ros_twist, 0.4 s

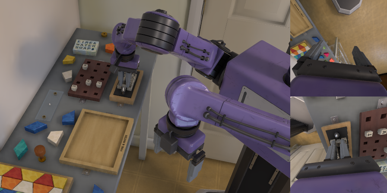R 181 -522 58, 0 0 -100, 57 -82 0, 15. L 419 -68 279, 0 0 -100, 0 100 0, 94. Camera 821 213 973, -50 -49 -71, -73 68 5

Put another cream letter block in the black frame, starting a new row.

right_twist: {linear: {x: 0.000, y: 0.000, z: -0.011}, angular: {x: 0.00, y: 0.00, z: 0.00}}
right_gripper: {position: 0.025}
left_twist: {linear: {x: 0.000, y: 0.000, z: 0.000}, angular: {x: 0.00, y: 0.00, z: 0.00}}
left_gripper: {position: 0.094}
